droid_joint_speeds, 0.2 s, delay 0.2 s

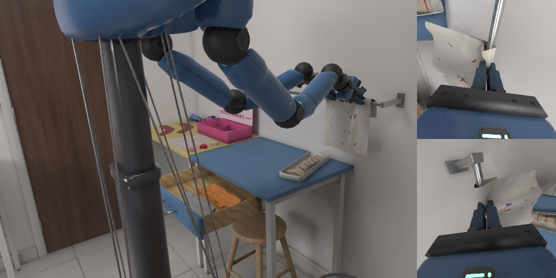R joints -15 44 69 -14 -59 -74, 830 -65 1141, 82 0 -57, -57 -1 -82, 9. L joints -14 44 69 -13 -59 -75, 833 74 1142, 82 0 -57, 57 0 82, 10. Torso joints 756. Base. Camera -399 -924 1431, 48 83 -29, 85 -52 -7

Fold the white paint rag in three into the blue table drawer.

[0.00, 0.00, -0.01, 0.00, 0.01, 0.00, 0.92, 0.00, -0.01, 0.01, 0.00, -0.01, 0.00, 0.92, 0.000, 0.000, 0.000, 0.00]
